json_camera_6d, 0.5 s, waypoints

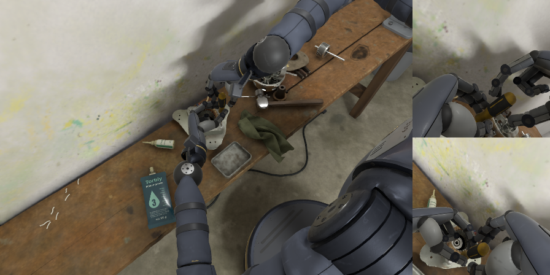R 45 -105 759, 4 52 85, -81 -48 33, 33, tips 15 22 125, 23 70 125, 6 71 125, -10 41 65, -21 39 60. L 39 -82 796, 77 -51 38, 64 64 -42, 14, tips 15 -31 125, 24 -60 125, 6 -60 125, -10 -42 56, -22 -42 51. Base. Camera 783, -3 -53 -85
{"right": {"position": [0.045, -0.105, 0.759], "rotation": [-0.584, 0.703, -0.406, -0.811, -0.482, 0.333], "gripper": 0.033, "thumb": [0.015, 0.022, 0.125], "index": [0.023, 0.070, 0.125], "middle": [0.006, 0.071, 0.125], "ring": [-0.010, 0.041, 0.065], "little": [-0.021, 0.039, 0.060]}, "left": {"position": [0.039, -0.082, 0.796], "rotation": [0.027, -0.568, -0.822, 0.637, 0.644, -0.424], "gripper": 0.014, "thumb": [0.015, -0.031, 0.125], "index": [0.024, -0.060, 0.125], "middle": [0.006, -0.060, 0.125], "ring": [-0.010, -0.042, 0.056], "little": [-0.022, -0.042, 0.051]}, "base": [0.000, 0.000, 0.000]}

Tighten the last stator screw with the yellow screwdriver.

{"right": {"position": [0.047, -0.107, 0.760], "rotation": [0.245, 0.818, -0.520, -0.969, 0.225, -0.103], "gripper": 0.034, "thumb": [0.014, 0.022, 0.125], "index": [0.023, 0.071, 0.125], "middle": [0.006, 0.072, 0.125], "ring": [-0.010, 0.041, 0.066], "little": [-0.021, 0.039, 0.059]}, "left": {"position": [0.039, -0.082, 0.796], "rotation": [0.035, -0.570, -0.821, 0.635, 0.647, -0.422], "gripper": 0.000, "thumb": [0.015, -0.043, 0.121], "index": [0.023, -0.055, 0.124], "middle": [0.006, -0.053, 0.122], "ring": [-0.009, -0.041, 0.057], "little": [-0.021, -0.041, 0.052]}, "base": [0.000, 0.000, 0.000]}
